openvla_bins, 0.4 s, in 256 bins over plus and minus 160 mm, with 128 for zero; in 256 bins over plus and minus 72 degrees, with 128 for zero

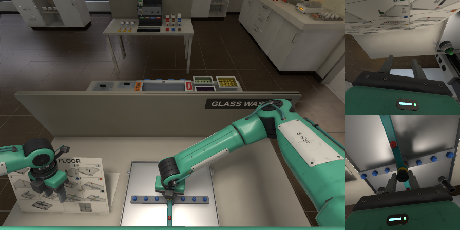R -11 339 674, -2 73 69, 100 8 -5, 33. L -426 294 577, -10 87 48, 95 23 -21, 53. Base. Head 0 48. Camera 867, 0 -67 -75

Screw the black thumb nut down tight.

128 128 128 126 190 186 1 128 128 128 128 128 128 123 128 128 128 128 128
